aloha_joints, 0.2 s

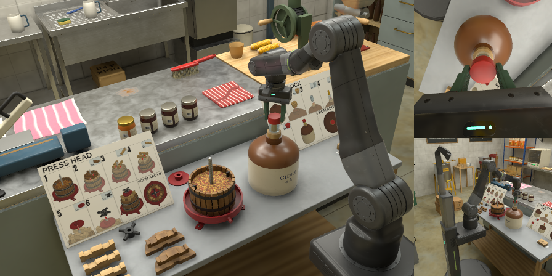R joints -5 36 75 0 68 53, 594 -23 1064, 0 0 -100, 74 67 0, 48. Torso joints 510. Base. Camera -474 692 1828, 77 -32 -55, -42 -90 -7
[-0.080, 0.632, 1.315, -0.004, 1.196, 0.919, 0.44, 0.510, 0.000, 0.000, 0.000]

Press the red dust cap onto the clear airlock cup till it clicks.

[-0.079, 0.633, 1.317, -0.002, 1.193, 0.918, 0.62, 0.510, 0.000, 0.000, 0.000]
